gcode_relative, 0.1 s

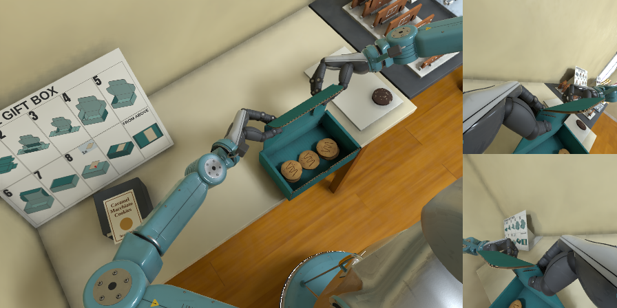R 496 -98 159, -36 84 -41, 92 38 -5, 4, tips 14 27 124, 18 45 124, 4 46 123. L 488 31 158, -25 -88 -41, -97 25 5, 4, tips 15 -29 124, 23 -48 125, 5 -47 125. Base. Camera 161 284 900, 38 -16 -91, -50 -86 -6

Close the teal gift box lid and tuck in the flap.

T1 G91 G1 X6.7 Y0.4 Z-0.1 A0.0 B0.0 C0.0 S0.0
T1 M100 (thumb) -0.9 0.3 0.1
T2 G91 G1 X6.4 Y0.0 Z0.3 A0.0 B0.0 C0.0 S0.0
